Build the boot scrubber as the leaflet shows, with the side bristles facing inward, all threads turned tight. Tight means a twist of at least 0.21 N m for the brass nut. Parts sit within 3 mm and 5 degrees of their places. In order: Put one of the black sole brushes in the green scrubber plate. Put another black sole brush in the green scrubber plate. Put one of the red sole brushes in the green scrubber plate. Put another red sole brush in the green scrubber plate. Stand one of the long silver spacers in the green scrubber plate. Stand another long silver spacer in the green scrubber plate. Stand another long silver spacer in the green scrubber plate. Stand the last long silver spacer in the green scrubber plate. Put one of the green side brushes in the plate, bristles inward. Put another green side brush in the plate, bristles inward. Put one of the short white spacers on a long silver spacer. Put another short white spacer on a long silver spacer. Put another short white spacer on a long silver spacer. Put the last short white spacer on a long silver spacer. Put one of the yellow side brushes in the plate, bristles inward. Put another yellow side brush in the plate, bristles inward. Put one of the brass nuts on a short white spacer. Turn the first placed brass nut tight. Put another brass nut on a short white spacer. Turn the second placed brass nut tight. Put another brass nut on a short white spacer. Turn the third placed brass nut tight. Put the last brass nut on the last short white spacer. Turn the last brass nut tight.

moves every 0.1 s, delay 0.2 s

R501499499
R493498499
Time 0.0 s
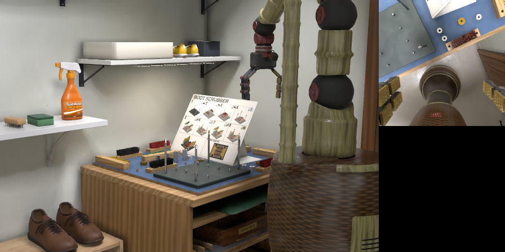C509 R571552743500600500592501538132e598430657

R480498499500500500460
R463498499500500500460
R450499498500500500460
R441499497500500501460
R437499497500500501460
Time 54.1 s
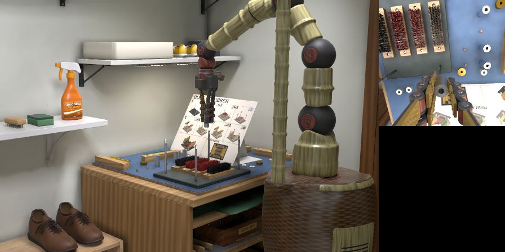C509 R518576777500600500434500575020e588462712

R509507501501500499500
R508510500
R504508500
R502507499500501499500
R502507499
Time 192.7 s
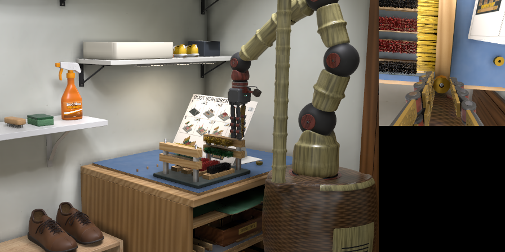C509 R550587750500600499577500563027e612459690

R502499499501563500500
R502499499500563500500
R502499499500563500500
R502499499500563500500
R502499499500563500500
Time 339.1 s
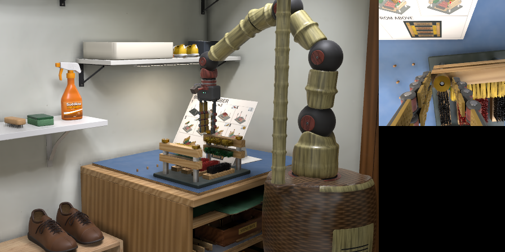C509 R521587777500600500582500442037e588469713

R501499500500440499500
R501498500500440500500
R502498500499440500500
R502498499499440500500
R501498500500440500500
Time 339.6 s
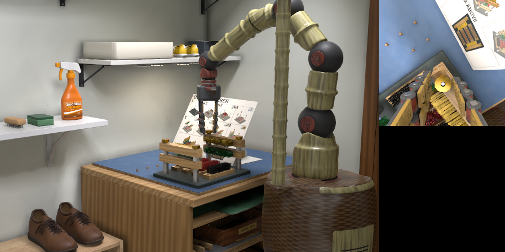C509 R521587777500600500586500551037e589470713

R501499500500441500500
R501498499500441500500
R501498499500440499500
R501498499500440500500
R501499500500440500500
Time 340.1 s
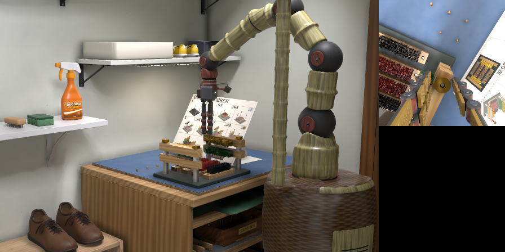C509 R521587777500600500511500599037e588470713

R502498500500440500500
R501498499500440500500
R501498499500440500500
R501499499500440500500
R502498499500440500500
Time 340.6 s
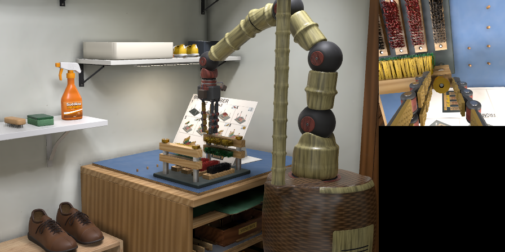C509 R521587777500600500419500559037e588469713

R502498499500440499500
R502498499500443499482
R501499499499455500500
R501499500499470500500
R502499500500485500500
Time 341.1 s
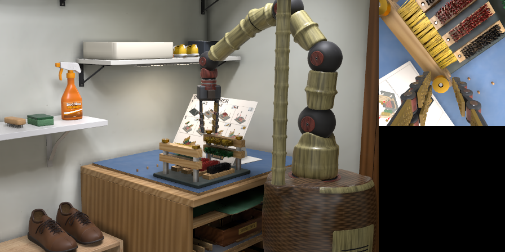C509 R521587777500600500407500463037e588469713

hold
hold
R500498498
hold
hold
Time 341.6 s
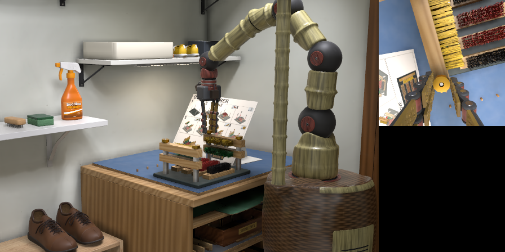C509 R521587778500600500416500445028e588469713

hold
R500498498500514501500
R500498498500530501500
R500498498500546501500
R500498498500555501500
R500498498500559501500
